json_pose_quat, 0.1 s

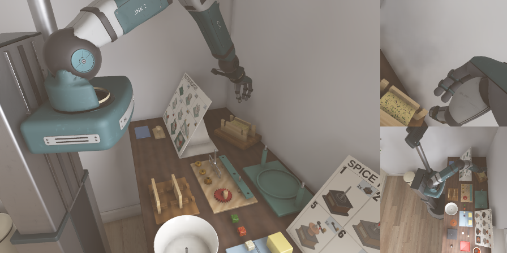R 572 443 1020, 6 11 -99, 81 58 11, 17, tips 15 31 124, 24 63 125, 6 63 125. Base. Camera 281 -547 1456, 5 87 -50, 100 -7 -2
{"arm": {"position": [0.572, 0.443, 1.020], "rotation": [0.002, 0.453, 0.890, 0.061], "gripper": 0.017, "thumb": [0.015, 0.031, 0.124], "index": [0.024, 0.063, 0.125], "middle": [0.006, 0.063, 0.125]}, "base": [0.000, 0.000, 0.000]}

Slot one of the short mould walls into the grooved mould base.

{"arm": {"position": [0.574, 0.421, 1.065], "rotation": [0.010, 0.449, 0.893, 0.043], "gripper": 0.021, "thumb": [0.015, 0.029, 0.124], "index": [0.024, 0.065, 0.125], "middle": [0.006, 0.065, 0.125]}}
